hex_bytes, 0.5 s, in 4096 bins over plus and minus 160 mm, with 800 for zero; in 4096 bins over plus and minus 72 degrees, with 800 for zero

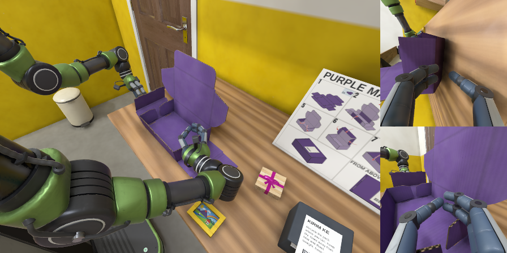R -8 464 443, -11 0 99, 99 -11 11, 0, tips 0 -8 143, 12 9 145, -12 4 143. L -238 502 675, 58 40 -71, -25 92 31, 19, tips 0 19 145, 12 -18 147, -12 -18 147. Base. Camera 1371, -2 71 70, 100 3 0

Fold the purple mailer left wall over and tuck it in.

7DA7EC873800800800EC98007E280380082180E80081B80B7FB802802800800800D8B800800800800800800800800800800800800
